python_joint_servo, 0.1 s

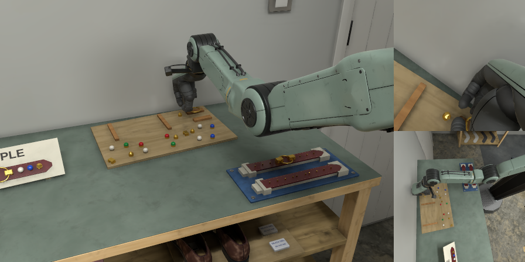R joints 18 53 49 -1 -65 2, 859 -231 882, 0 0 -100, 94 -33 0, 7, tips 22 38 128, 24 75 130, 8 52 89, -13 48 80. Torso joints 577. Base. Camera -10 431 1393, 68 -56 -48, -64 -77 -1
arm.servo_j([0.308, 0.930, 0.849, -0.020, -1.136, 0.034])
arm.gripper.move(0.007)
arm.move_thumb(0.022, 0.038, 0.128)
arm.move_index(0.024, 0.075, 0.130)
arm.move_middle(0.008, 0.052, 0.089)
arm.move_ring(-0.013, 0.048, 0.080)
torso.move(0.577)
base.move(0.000, 0.000, 0.000)

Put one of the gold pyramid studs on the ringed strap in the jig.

arm.servo_j([0.297, 0.933, 0.819, -0.028, -1.109, 0.047])
arm.move_thumb(0.022, 0.037, 0.128)
arm.move_index(0.023, 0.075, 0.131)
arm.move_ring(-0.013, 0.048, 0.079)
